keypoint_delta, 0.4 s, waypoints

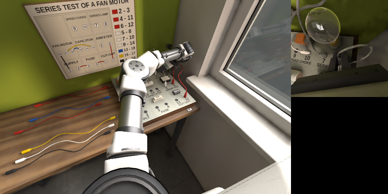R 110 508 703, -41 82 41, 71 0 70, 11. Base. Camera 567, 0 74 67, 100 0 0

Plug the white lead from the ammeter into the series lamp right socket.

R500498500490500489511500511 B500500500
